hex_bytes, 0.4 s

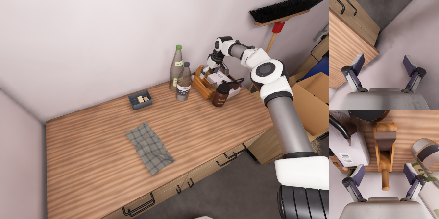R 275 602 724, -7 99 13, -89 0 -47, 96. L -348 596 -118, 0 100 0, -32 0 -95, 96. Camera 744, 1 80 60, 100 -1 0

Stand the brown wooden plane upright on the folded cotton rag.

867827A2480B7EF85D27F8038047FE800800800000
